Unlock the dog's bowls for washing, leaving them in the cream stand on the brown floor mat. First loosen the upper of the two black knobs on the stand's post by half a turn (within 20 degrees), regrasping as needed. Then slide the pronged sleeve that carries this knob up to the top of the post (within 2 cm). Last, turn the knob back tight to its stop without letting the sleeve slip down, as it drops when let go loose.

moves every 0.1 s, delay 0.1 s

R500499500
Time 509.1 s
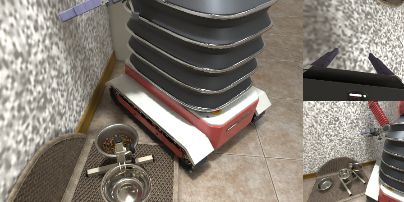C541 R431568426409528468522468408128

R501500499499500499500
R502502498496500498495
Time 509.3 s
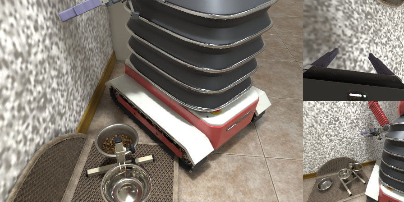C541 R431568426409528468522468408128

R505505495493501495500
R507508492489502492491
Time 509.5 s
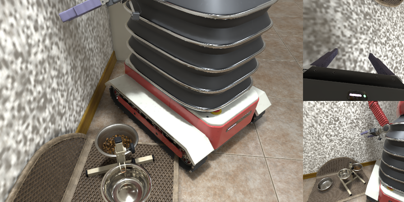C541 R431569425410529468521464409125

R509510489486502490500
R510512489485502489496
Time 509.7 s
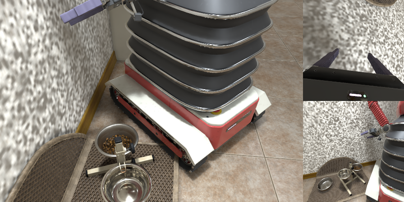C541 R433571423411532466517455413119

R511512488485503488500
R511512488485503488496
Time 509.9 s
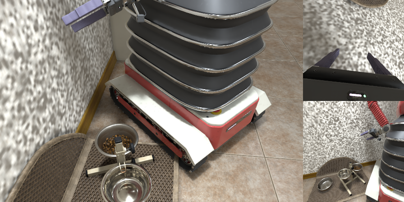C541 R435574421414535464512444418115

R512512488485503488500
R512513488485503488496
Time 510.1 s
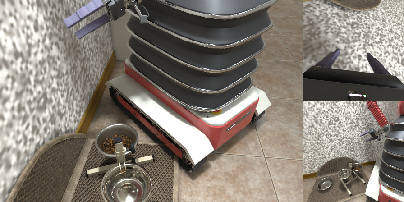C541 R438577418416538461504434425111

R512513488486503487500
R512513488486504487496
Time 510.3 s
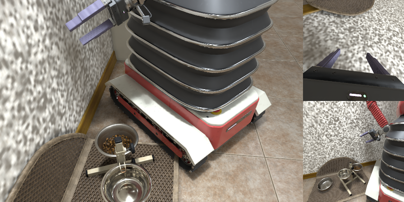C541 R441581415419542458494424435107

R512513487486504487500
R513513487487504487496
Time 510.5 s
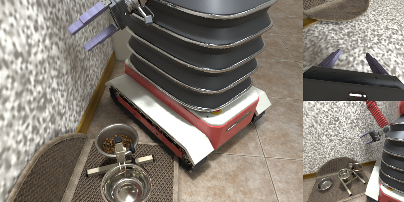C541 R443583413421544457487420442103

R513513487487504487500
R513513487487505487496
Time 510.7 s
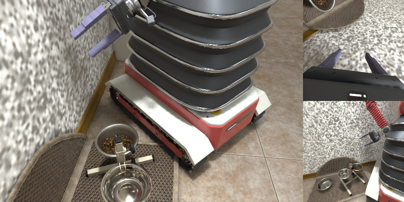C541 R446586410425547454478416450099

R513513487487505486500
R513513487488505486496
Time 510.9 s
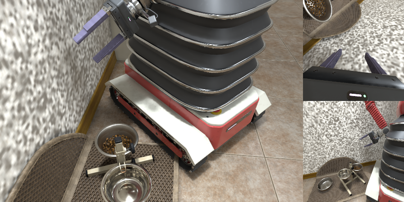C541 R448589407428550452468414460095

R513514487488505486500
R513514487488505486496
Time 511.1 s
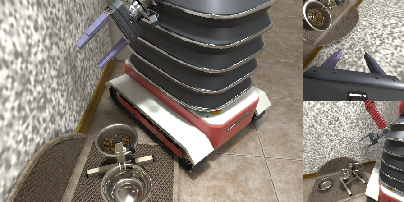C541 R451592404431552450457415469091

R514514487488506486500
R514513487489506486495
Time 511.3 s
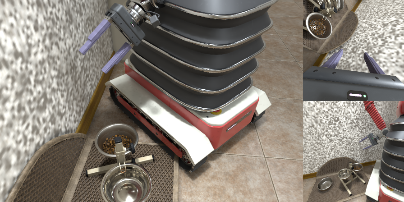C541 R454595401435555448448417479087

R514513487489506485500
R514514487489506485496
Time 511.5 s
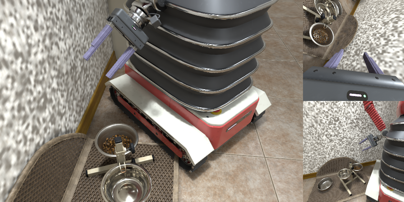C541 R457598398438557446439422489082

R513514487490506485500
R513514487490507485495
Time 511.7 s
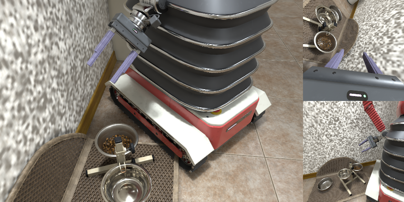C541 R460603395443559444428431500078

R514513487490507485500
R514513486491507485496
